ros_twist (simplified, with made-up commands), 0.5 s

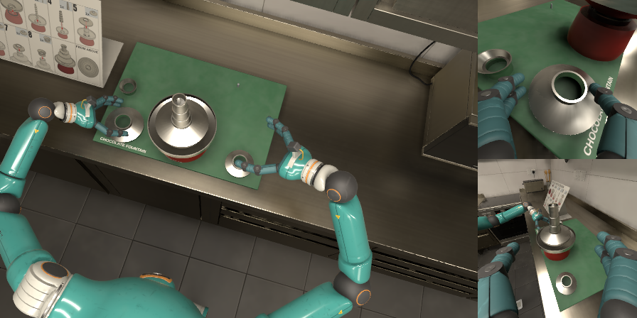R 549 -127 1173, 30 89 -34, 95 -32 0, 121, tips 0 -69 145, 12 69 147, -12 68 147. L 605 318 889, 42 -72 -55, -83 -55 8, 101, tips 0 59 146, 12 -58 147, -12 -58 147. Base. Camera 171 -125 2090, 33 3 -94, 30 -95 8

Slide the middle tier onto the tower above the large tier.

right_twist: {linear: {x: 0.000, y: 0.000, z: 0.000}, angular: {x: 0.00, y: 0.00, z: 0.00}}
right_gripper: {position: 0.121}
right_thumb: {thumb_x: 0.000, thumb_y: 0.000, thumb_z: 0.000}
right_index: {index_x: 0.000, index_y: 0.000, index_z: 0.000}
right_middle: {middle_x: 0.000, middle_y: 0.000, middle_z: 0.000}
left_twist: {linear: {x: 0.000, y: 0.000, z: 0.000}, angular: {x: 0.00, y: 0.00, z: 0.00}}
left_gripper: {position: 0.085}
left_thumb: {thumb_x: 0.000, thumb_y: -0.017, thumb_z: 0.000}
left_index: {index_x: 0.000, index_y: 0.020, index_z: 0.000}
left_middle: {middle_x: 0.000, middle_y: 0.013, middle_z: 0.000}
cmd_vel: {linear: {x: 0.000, y: 0.000}, angular: {z: 0.000}}
